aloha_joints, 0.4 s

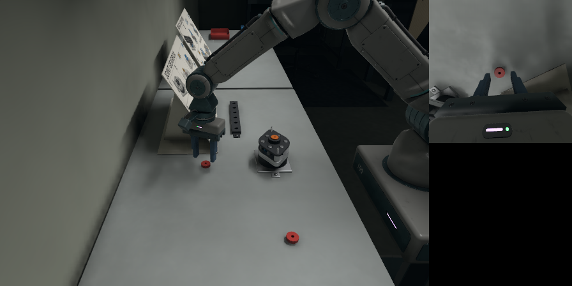R joints 1 42 -11 90 11 49 -83, 623 -81 43, 1 1 -100, 92 -40 0, 45. Torso joints 483. Camera 572 650 563, 2 -84 -55, -100 -2 -1
[0.011, 0.738, -0.200, 1.569, 0.193, 0.850, -1.442, 0.41, 0.483]

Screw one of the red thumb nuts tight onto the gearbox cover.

[0.013, 0.746, -0.197, 1.577, 0.195, 0.832, -1.445, 0.41, 0.482]
